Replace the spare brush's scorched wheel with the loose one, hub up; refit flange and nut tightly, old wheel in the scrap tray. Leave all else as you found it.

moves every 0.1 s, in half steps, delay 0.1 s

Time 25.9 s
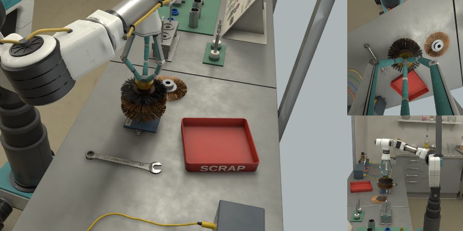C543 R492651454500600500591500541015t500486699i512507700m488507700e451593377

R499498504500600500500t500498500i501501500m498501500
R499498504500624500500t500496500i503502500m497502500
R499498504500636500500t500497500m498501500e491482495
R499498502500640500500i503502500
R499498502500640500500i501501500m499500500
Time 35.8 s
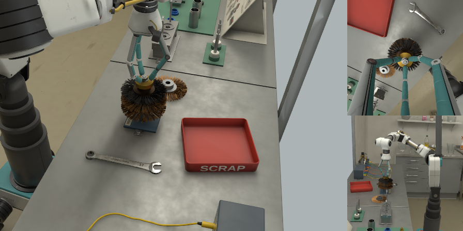C543 R492651454500600500403500522024t500481699i516509699m484509699e444572379

R499498502500642500500e485464511
R499498502500642500500
R499496504500642500500
R499496504500634500500
R500498503500598500500
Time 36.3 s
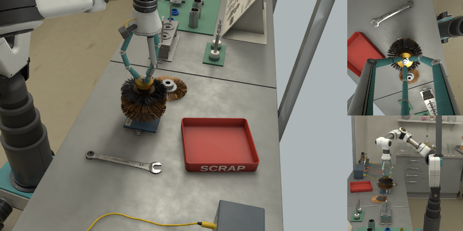C543 R492651454500600500465500594024t500481699i516509699m484509699e441565382

hold
hold
hold
hold
hold
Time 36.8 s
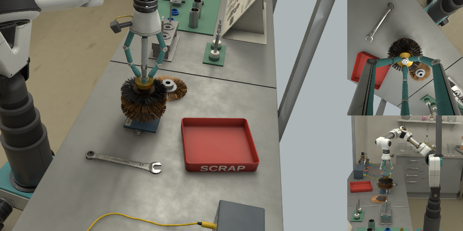C543 R492651454500600500497500600024t500481699i516509699m484509699e440562383

R497498503t500504500i496498500m504498500
hold
Rt500504500i496498500m504498500
Rt500504500i496498500m504498500
Rt500499500i496498500m504498500
Rt500501500i498499499m502499499
Rt500506498i494496497m507496497
Rt500510497i488493495m512493495
R499498502500476500500t500510496i486492494m514492494
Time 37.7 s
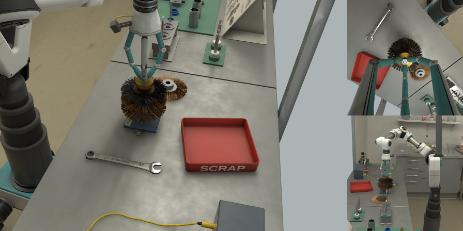C543 R492651454500600500497500600014t500486699i511507699m489507699e440562383

R497496503500434500500
R499496502500394500500i487492495e510530485
R500496503498370499500t500509497i488492495
R499496504498360499500m514494494
R499496504498356499500
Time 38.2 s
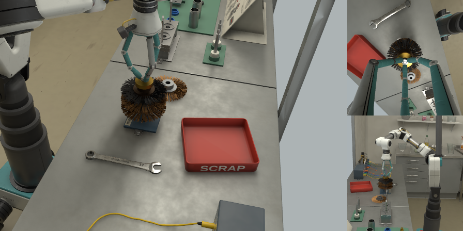C543 R492651454500600500452500588012t500487698i510507699m489506699e441565381

R500496503500356500500
R500496503500356500500e511536486
R497496503500356500500
R497496503498354499500
R499498504498354499500
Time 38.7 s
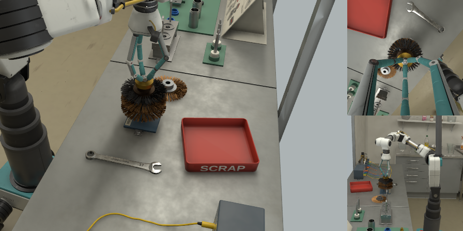C543 R492650454500600500400500508012t500487698i510507699m489506699e444573379

R499496504500354500500
R499496504500356500500e509532492
R497496503500356500500
R497496503500356500500
R497496503500354500500
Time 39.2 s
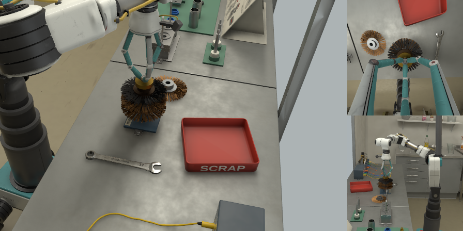C543 R492650454500600500440500420012t500487698i510507699m489506699e447580378

R499496504500354500500e508530494
R499496504500354500500
R499496504500354500500i487491495m514494495
R497496503500356500500e508522496
R497496503500356500500
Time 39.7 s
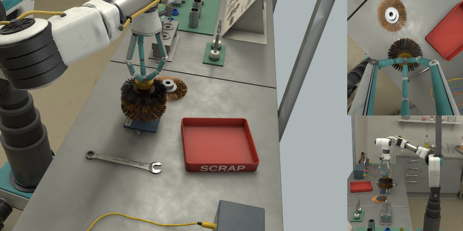C543 R492650454500600500536500407012t500487698i510507699m489507699e449586377

R497496503498356499500
R497496503498354499500
R497498503500354500500
R497496503500354500500e506522499
R499498502500354500500
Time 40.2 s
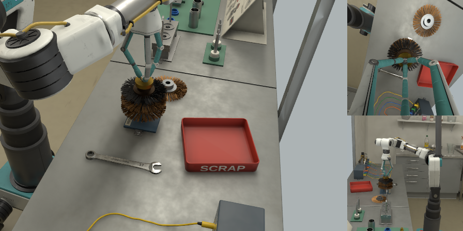C543 R492650454500600500600500490012t500487698i510507699m489507699e450591377

R497496503500378500500
R497498503500422500500
hold
Rm515495495
hold
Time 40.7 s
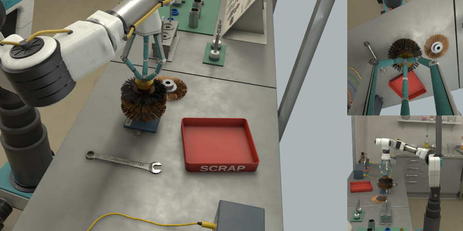C543 R492650454500600501586500550012t500487698i510507699m489507699e451594377

hold
Rt500506498i490494496m511496496
R500496503498504499500t500502500i497498499m504498499
R500496503498516499500t500499500i501500500m499500500
R497498503500536500500t500499500i501501500m499501500
